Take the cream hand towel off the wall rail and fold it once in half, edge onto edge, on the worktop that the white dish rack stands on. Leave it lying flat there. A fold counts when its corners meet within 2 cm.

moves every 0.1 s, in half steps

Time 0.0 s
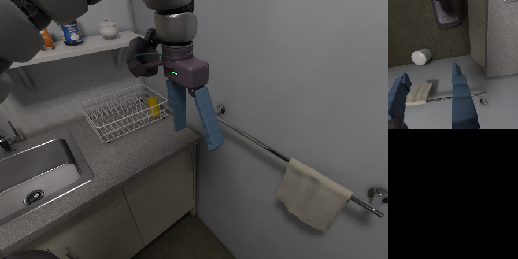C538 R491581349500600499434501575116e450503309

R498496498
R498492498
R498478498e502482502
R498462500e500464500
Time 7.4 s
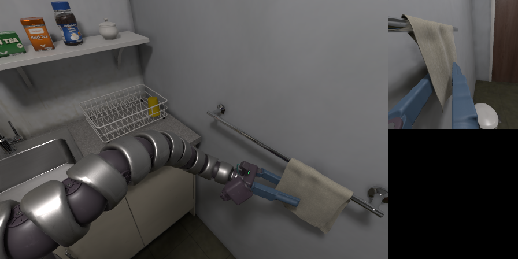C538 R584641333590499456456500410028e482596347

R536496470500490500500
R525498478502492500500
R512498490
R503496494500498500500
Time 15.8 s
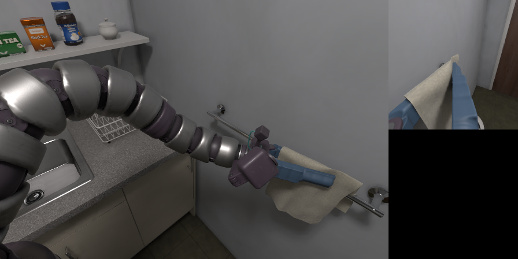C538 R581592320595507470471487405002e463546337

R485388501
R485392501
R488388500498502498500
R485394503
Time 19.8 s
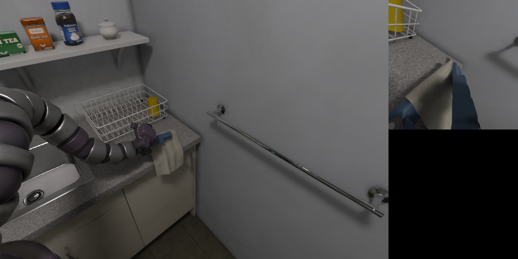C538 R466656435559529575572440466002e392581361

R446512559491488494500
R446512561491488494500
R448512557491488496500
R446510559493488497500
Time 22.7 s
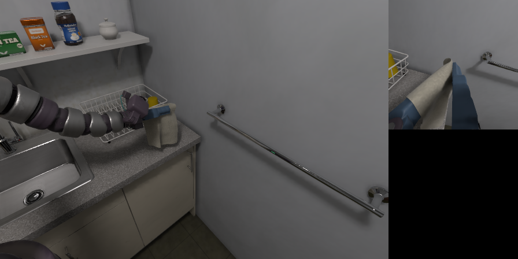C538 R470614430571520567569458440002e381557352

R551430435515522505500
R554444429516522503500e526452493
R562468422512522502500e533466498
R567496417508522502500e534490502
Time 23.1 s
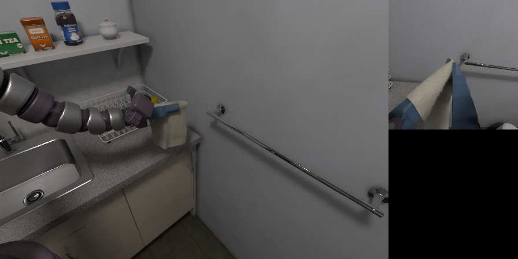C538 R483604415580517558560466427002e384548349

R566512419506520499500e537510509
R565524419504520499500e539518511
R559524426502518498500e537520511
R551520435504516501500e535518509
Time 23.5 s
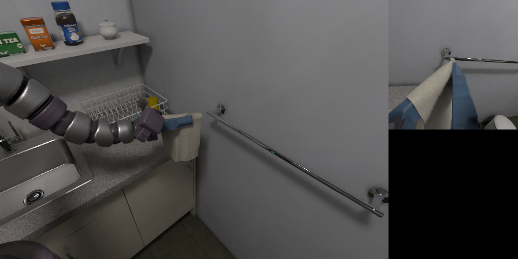C538 R497609400586515548550468420002e392551350

R538514450504512501500e529510506
R525508466502508500500
R514502482
hold
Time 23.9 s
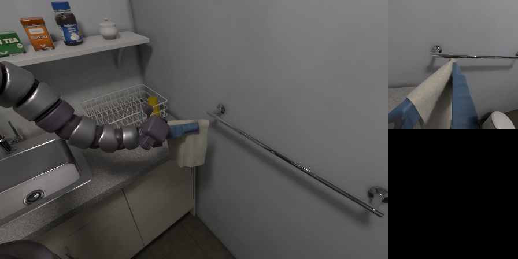C538 R502611394588515544547470417002e396552351

hold
R499496496
hold
hold
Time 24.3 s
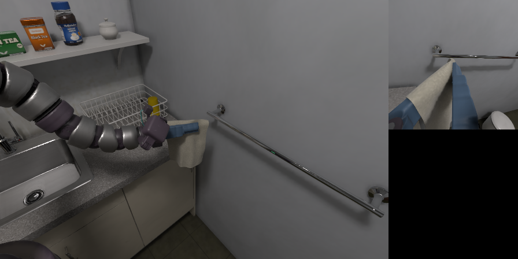C538 R502611394588515544547470417002e396552351

R501496494
hold
hold
R501498496
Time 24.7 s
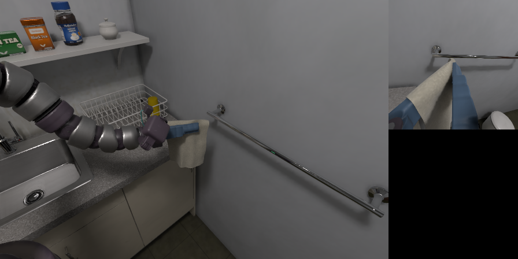C538 R502611394588515544547470417002e396552351

hold
hold
hold
hold
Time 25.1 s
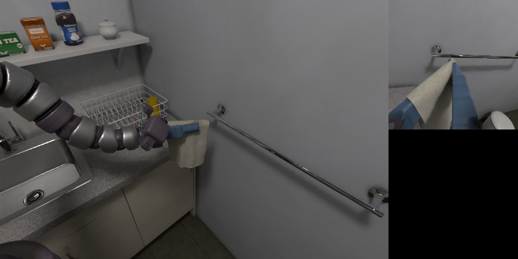C538 R502612394588515544547470417002e396553351

hold
hold
hold
hold
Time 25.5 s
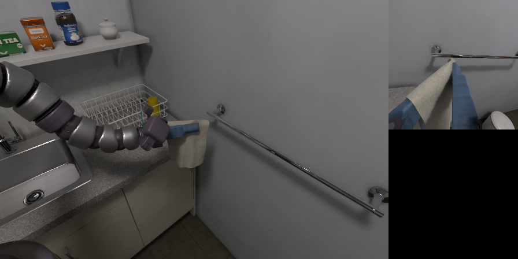C538 R502612394588515544547470417002e396553351

hold
hold
hold
hold
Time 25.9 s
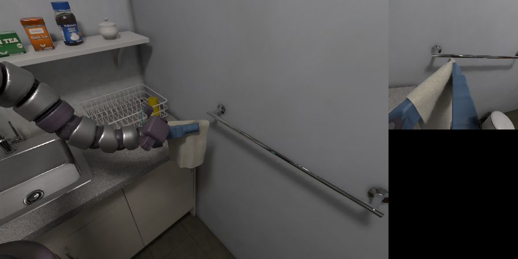C538 R502612394588515544547470417002e396553351

hold
hold
hold
hold
hold
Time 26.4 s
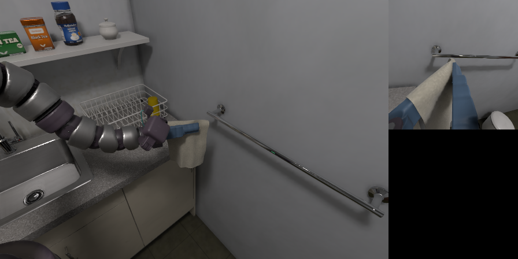C538 R502612394588515544547470417002e396553351

hold
hold
hold
R495508503500498500500
R490522508498496500500
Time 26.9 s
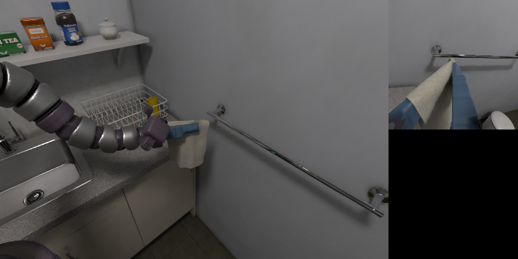C538 R502612394588515545547470417002e396553351

R482544517498492500500
R477562526498490500500
R471574533496486499500
R466582538496484499500
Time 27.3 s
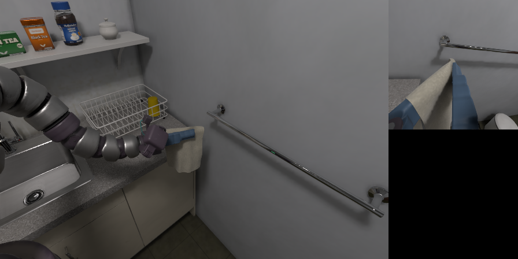C538 R497626400585515550552467422002e395565356

R466582540498482502500
R463584544496480501500
R458568549490478498500
R451554552482476497500
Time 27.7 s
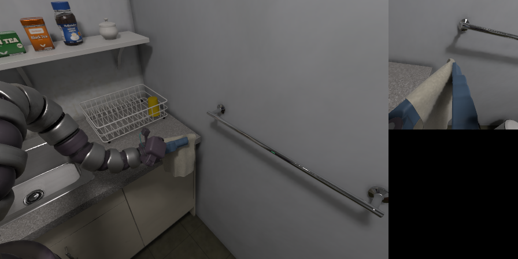C538 R489644409578517560562463430002e395581359

R448536557479476494500e497508504
R446526561477474492500
R445522563477474492500
R443520562477474494500e496498497
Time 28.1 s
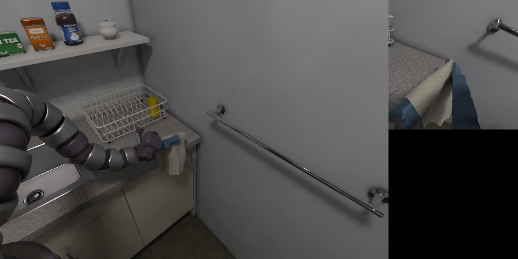C538 R477651423568522570569449449002e393583360

R444520558477476494500e502490502
R446518559479476494500
R448518557485482495500
R449516555489486496500
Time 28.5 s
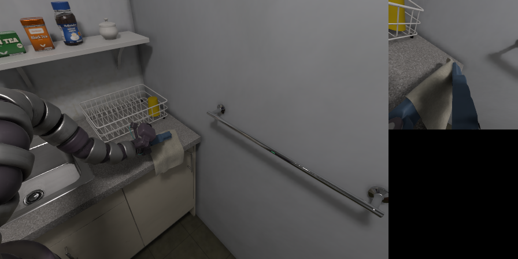C538 R465656435559530575572439467002e392582361

R446512557491488496500
R449512555491490496500
R449512555493490497500
R449512555493490497500
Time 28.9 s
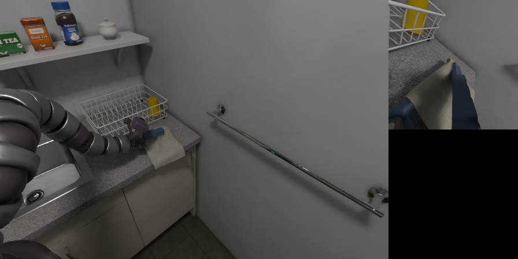C538 R454660448556532577571434476002e392582365

R449510555493488497500
R454510550493490497500
R462508538494490497500
R473504525496494497500
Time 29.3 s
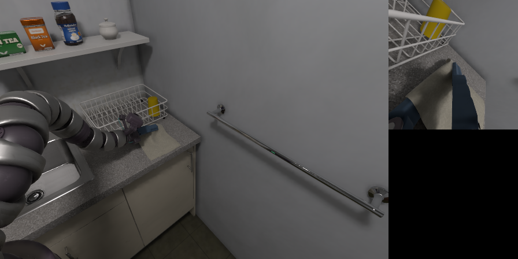C538 R444663459552534578570431483002e392583370

R488500510498496500500
hold
R500494498
hold
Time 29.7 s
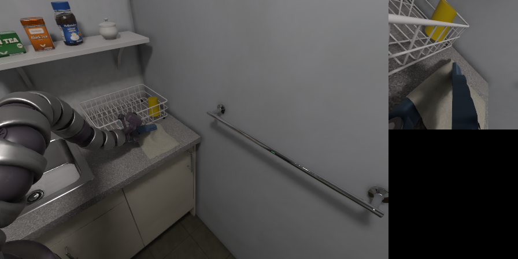C538 R443663461551535579570430485002e393584371

hold
hold
R506484491504502503500
R514468482507506503500
R526450468513510507500
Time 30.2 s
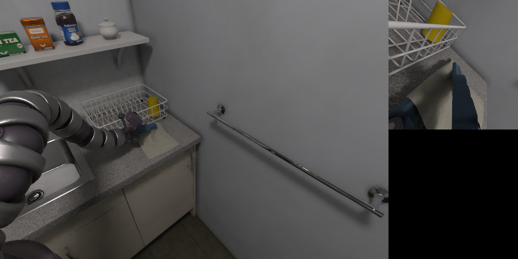C538 R444660460552533579571432482002e392582369

R535436458516514511500
R540422453522516514500e477458479
R543410447524520515500e472452478
R543410445526522515500
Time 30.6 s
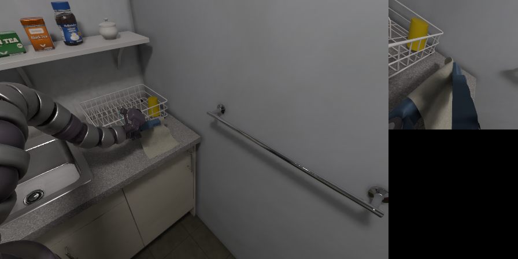C538 R452645450556528578575443467002e387573363

R543412445526522515500
R543414445526522515500
R546416442526524515500
R546418442525524517500
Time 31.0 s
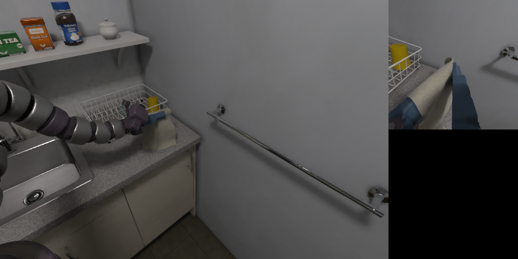C538 R463627439564522574575461447002e382564356

R546418442525522517500
R549422438525522517500
R546422440527522517500
R547436436525522517500e523442488
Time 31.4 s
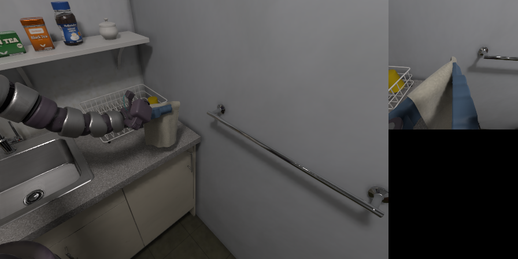C538 R473611427571519568570482431002e382554350

R551448435528524515500e532446494
R549468438528524514500e530468502
R544488439528522512500e527490505
R545498437531522510500e533502510
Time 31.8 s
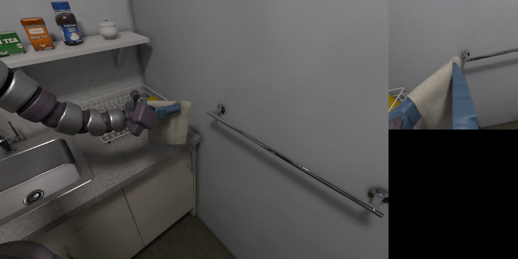C538 R484603414579514559559504419002e388545349

R547504436531522510500e538506513
R547504438529522510500e540506514
R547506438529522510500e542504512
R544508439527520509500e543504508
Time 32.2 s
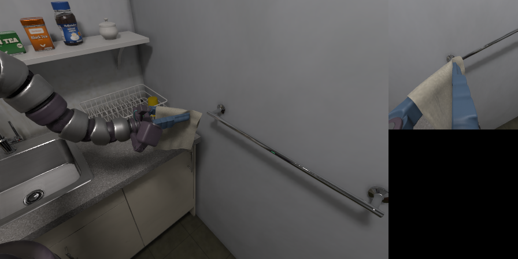C538 R494605401587510548545527415002e397546351

R538504448523518508500
R528502461517514507500
R517500473511510504500
R507498485506504501500
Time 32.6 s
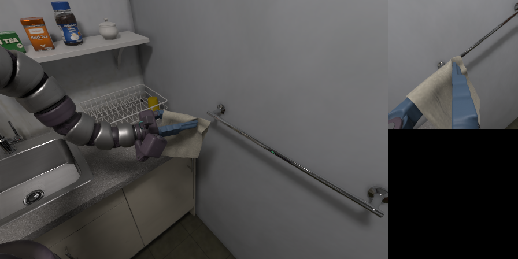C538 R501606393591509541534540415002e403546352

hold
hold
hold
hold
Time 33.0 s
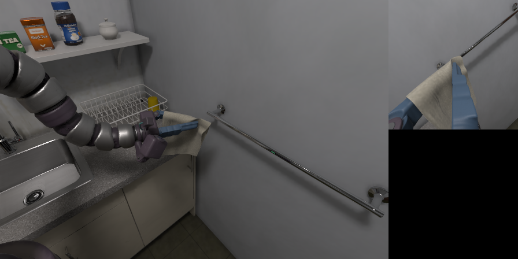C538 R501606392591508540534541415002e403547352

hold
hold
R501496496
hold
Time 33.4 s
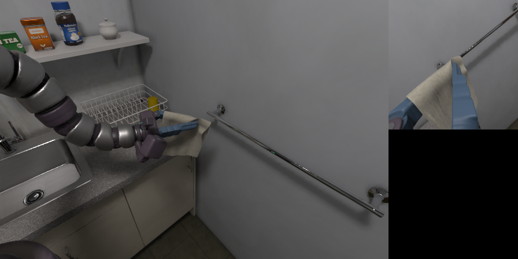C538 R501606392591508540534540415002e403547352

hold
hold
hold
hold
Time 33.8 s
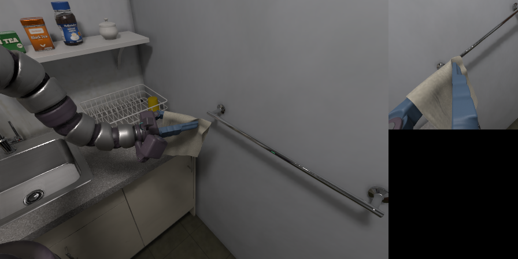C538 R501606392591508540534540415002e403547352

hold
hold
hold
hold
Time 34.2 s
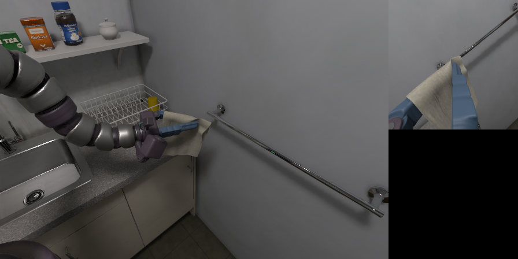C538 R501606392591508540534540415002e403547352

hold
hold
hold
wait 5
R500498498
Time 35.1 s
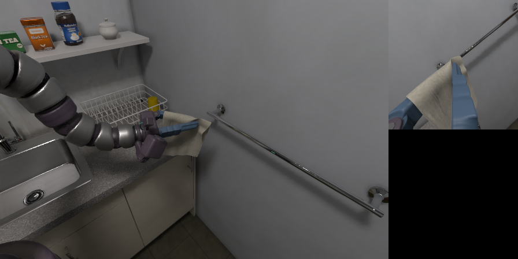C538 R501606392591508540534540415002e403547352

R500504498496500497500
R498512500493498495500
R498522502488494488500
R499532504481494484500
